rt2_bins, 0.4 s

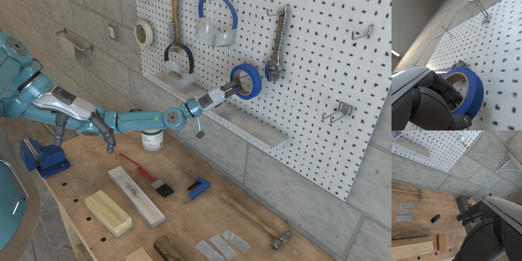R 340 68 558, 0 0 -100, 100 0 0, 96, tips 15 -12 123, 21 106 124, 4 106 125. L 676 487 492, 70 72 5, -44 47 -76, 11, tips 17 -33 124, 23 -58 125, 5 -60 125. Camera 626 -468 980, -7 82 -57, 100 9 1

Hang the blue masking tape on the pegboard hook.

0 128 128 128 128 128 128 0 128 128 128 128 128 128 128 128 128 129 129 117 128 128 128 254 128 128 128 128 128 128 128 128 128
